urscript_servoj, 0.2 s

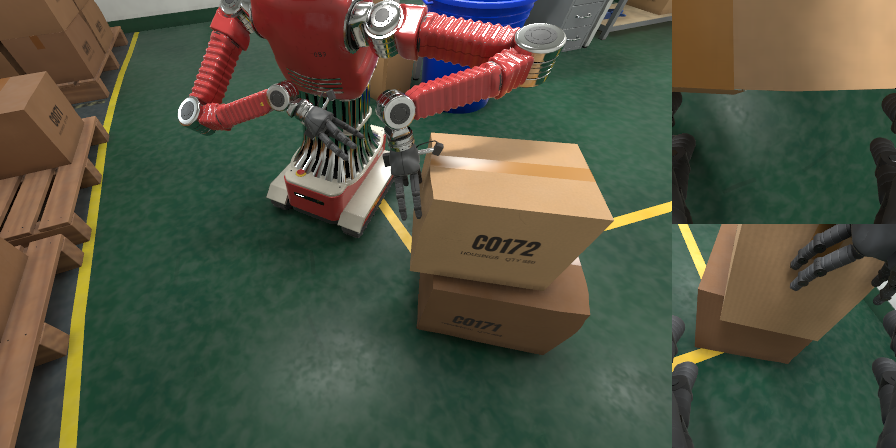R joints 80 10 -83 126 39 -50 80, 347 240 566, -4 89 -45, 88 25 41, 126, tips 18 -74 147, 18 74 147, -18 74 147, -18 -74 147. L joints 82 91 -65 140 -114 94 68, 418 448 514, 5 33 -94, 95 28 15, 126, tips 17 74 147, 18 -76 146, -18 -74 147, -18 74 147. Torso joints 39. Camera 1006 562 1092, -55 -33 -77, -47 88 -4
servoj([1.3983, 0.1755, -1.4456, 2.2013, 0.6801, -0.8749, 1.3994]) # right
rq_move(0) # right
set_thumb([0.018, -0.074, 0.147]) # right
set_index([0.018, 0.074, 0.147]) # right
set_middle([-0.018, 0.074, 0.147]) # right
set_ring([-0.018, -0.074, 0.147]) # right
servoj([1.4383, 1.5902, -1.1380, 2.4378, -1.9928, 1.6358, 1.1875]) # left
rq_move(0) # left
set_thumb([0.017, 0.074, 0.147]) # left
set_index([0.018, -0.076, 0.146]) # left
set_middle([-0.018, -0.074, 0.147]) # left
set_ring([-0.018, 0.074, 0.147]) # left
set_torso([0.039])

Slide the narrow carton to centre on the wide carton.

servoj([1.3986, 0.1739, -1.4457, 2.2010, 0.6792, -0.8769, 1.4003]) # right
set_thumb([0.019, -0.074, 0.147]) # right
servoj([1.4160, 1.6934, -1.1548, 2.4282, -2.0072, 1.5438, 1.0919]) # left
set_thumb([0.018, 0.074, 0.147]) # left
set_index([0.018, -0.073, 0.147]) # left
